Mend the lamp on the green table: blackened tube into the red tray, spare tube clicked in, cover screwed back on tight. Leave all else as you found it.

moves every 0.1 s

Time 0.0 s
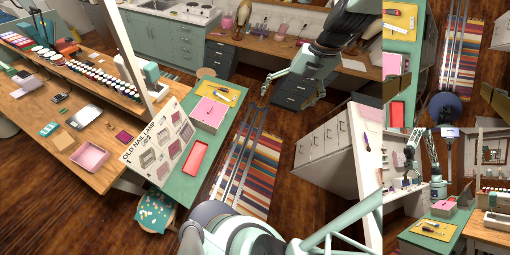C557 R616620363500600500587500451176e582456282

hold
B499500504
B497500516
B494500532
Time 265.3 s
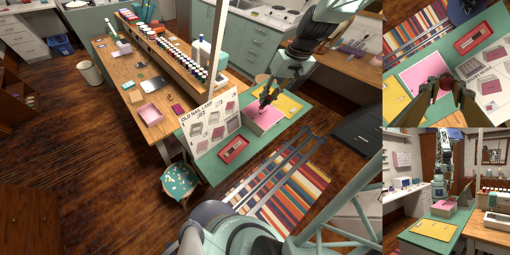C557 R604628374500600500400500507030e579461293

R500501500500499500500
R500499500500494500500
R500496501500486500500
R499495501500474499500
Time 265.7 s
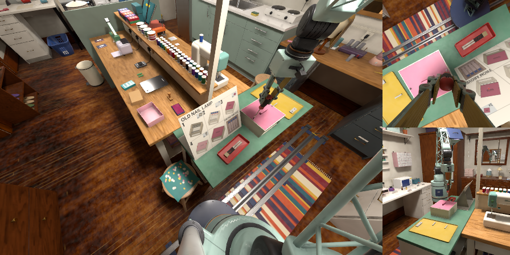C557 R604627374500600500400500497030e579461293

R499497501500464500500
R498500500500459500500
R499500500500459500500
R499500500500459500500
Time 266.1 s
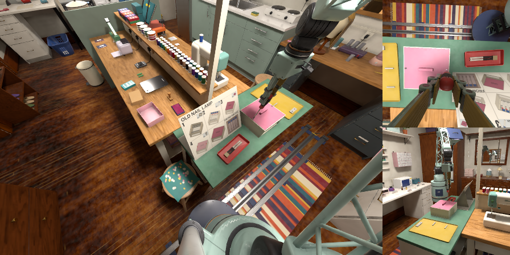C557 R603627374500600500417500444030e578461292

R499499500500459500500
R499500499500459501500
R499500499500459500500
R499500499500459500500
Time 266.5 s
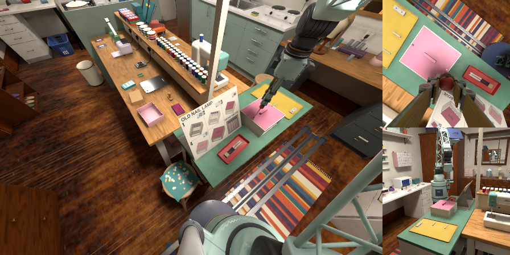C557 R603627374500600500463500407030e578461292

R499500500500459500500
R499499499500459500500
R499500499500459500500
R499500499500459500500
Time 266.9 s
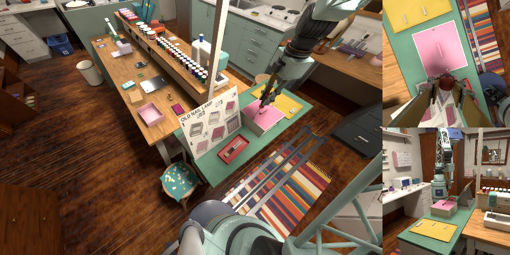C557 R603627373500600500523500403030e578460292

R500500499500459500500
R500500499499459500500
R500499499500459500500
R500500499500459500500
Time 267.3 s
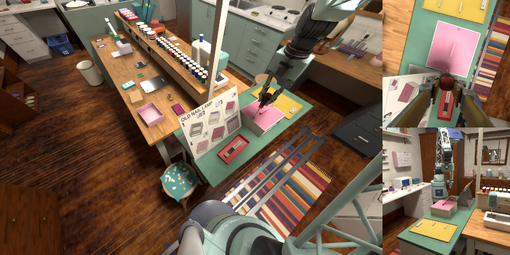C557 R602627373500600500574500433030e578460292

R501499498500459500500
R501500499500459500500
R501500499500459500500
R501500499500459500500
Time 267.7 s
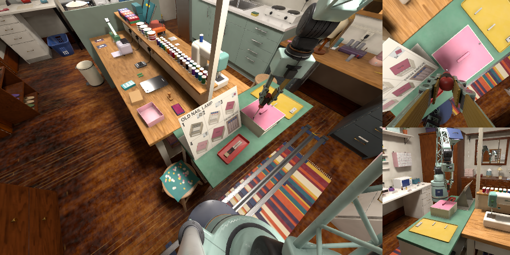C557 R603627372500600500599500487030e578460291

R501500499500459500500
R501500499500458500500
R501500500500459500500
R501500500500459500500
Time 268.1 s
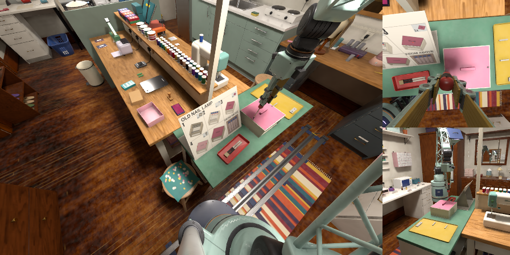C557 R603627372500600500589500546030e578460291

R501500500500459500500
R501500500500459500500
R501499500500459500500
R501499501500459500500
